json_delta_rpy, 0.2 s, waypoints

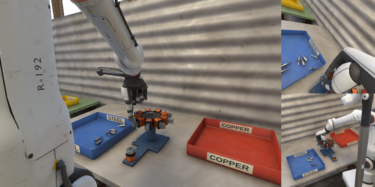R 503 291 155, 0 -1 -100, 77 64 0, 1, tips 21 50 176, 23 82 178, 9 62 103, -14 57 91, -30 56 82. Base. Camera 33 -207 414, 71 66 -24, 67 -74 -3

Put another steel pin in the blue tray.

{"arm": {"position": {"x": -0.4, "y": -0.1, "z": 0.6}, "grip": 0.00, "thumb": {"thumb_x": 2.9, "thumb_y": 27.7, "thumb_z": -9.8}, "index": {"index_x": 5.1, "index_y": -27.9, "index_z": -11.4}, "middle": {"middle_x": 0.0, "middle_y": 0.0, "middle_z": -4.8}, "ring": {"ring_x": -0.5, "ring_y": 0.0, "ring_z": -3.8}, "little": {"little_x": 0.9, "little_y": 0.8, "little_z": -2.9}}, "base": {"forward": 0.1, "left": 0.1, "turn_left": 0.0}}
